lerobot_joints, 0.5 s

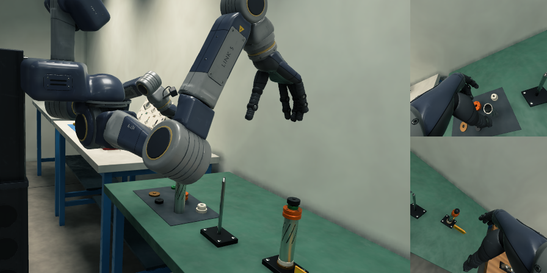R joints 80 94 -28 84 85 -115 3, 374 -459 463, 0 0 -100, 100 0 0, 96, tips 15 -12 123, 21 106 124, 4 106 125, -13 107 122, -28 104 102. L joints 37 94 -72 117 64 -92 88, 458 76 287, 4 -20 -98, -99 -15 -2, 53, tips 15 0 125, 15 -92 126, 6 -44 74, -10 -40 66, -21 -39 60. Torso joints 582. Base. Camera -160 -1034 549, 53 83 -19, 85 -53 8
{"right_j1.pos": 80.4, "right_j2.pos": 94.5, "right_j3.pos": -27.9, "right_j4.pos": 84.3, "right_j5.pos": 85.0, "right_j6.pos": -115.2, "right_j7.pos": 3.1, "right_grip.pos": 100, "right_thumb_x.pos": 15.0, "right_thumb_y.pos": -11.9, "right_thumb_z.pos": 123.1, "right_index_x.pos": 21.1, "right_index_y.pos": 105.6, "right_index_z.pos": 124.2, "right_middle_x.pos": 3.9, "right_middle_y.pos": 106.2, "right_middle_z.pos": 125.3, "right_ring_x.pos": -12.5, "right_ring_y.pos": 106.7, "right_ring_z.pos": 121.6, "right_little_x.pos": -28.2, "right_little_y.pos": 104.3, "right_little_z.pos": 102.2, "left_j1.pos": 37.3, "left_j2.pos": 93.8, "left_j3.pos": -71.5, "left_j4.pos": 116.5, "left_j5.pos": 64.0, "left_j6.pos": -92.2, "left_j7.pos": 88.0, "left_grip.pos": 56, "left_thumb_x.pos": 15.5, "left_thumb_y.pos": 0.4, "left_thumb_z.pos": 125.4, "left_index_x.pos": 15.3, "left_index_y.pos": -92.1, "left_index_z.pos": 125.9, "left_middle_x.pos": 6.1, "left_middle_y.pos": -43.9, "left_middle_z.pos": 74.2, "left_ring_x.pos": -10.0, "left_ring_y.pos": -39.8, "left_ring_z.pos": 66.2, "left_little_x.pos": -21.5, "left_little_y.pos": -39.1, "left_little_z.pos": 59.6, "t1.pos": 582.4, "forward.pos": 0.0, "left.pos": 0.0, "turn_left.pos": 0.0}

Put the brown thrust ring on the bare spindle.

{"right_j1.pos": 80.4, "right_j2.pos": 94.3, "right_j3.pos": -28.0, "right_j4.pos": 84.4, "right_j5.pos": 84.9, "right_j6.pos": -115.2, "right_j7.pos": 3.0, "right_grip.pos": 100, "right_thumb_x.pos": 14.9, "right_thumb_y.pos": -11.9, "right_thumb_z.pos": 123.1, "right_index_x.pos": 21.1, "right_index_y.pos": 105.6, "right_index_z.pos": 124.2, "right_middle_x.pos": 3.9, "right_middle_y.pos": 106.2, "right_middle_z.pos": 125.3, "right_ring_x.pos": -12.6, "right_ring_y.pos": 106.7, "right_ring_z.pos": 121.6, "right_little_x.pos": -28.2, "right_little_y.pos": 104.3, "right_little_z.pos": 102.2, "left_j1.pos": 61.6, "left_j2.pos": 76.6, "left_j3.pos": -86.1, "left_j4.pos": 124.0, "left_j5.pos": 47.9, "left_j6.pos": -75.1, "left_j7.pos": 80.9, "left_grip.pos": 50, "left_thumb_x.pos": 15.6, "left_thumb_y.pos": -3.7, "left_thumb_z.pos": 123.5, "left_index_x.pos": 15.4, "left_index_y.pos": -88.1, "left_index_z.pos": 122.1, "left_middle_x.pos": 6.1, "left_middle_y.pos": -43.4, "left_middle_z.pos": 75.0, "left_ring_x.pos": -10.0, "left_ring_y.pos": -39.9, "left_ring_z.pos": 66.8, "left_little_x.pos": -21.3, "left_little_y.pos": -39.2, "left_little_z.pos": 60.2, "t1.pos": 583.3, "forward.pos": 0.0, "left.pos": 0.0, "turn_left.pos": 0.0}
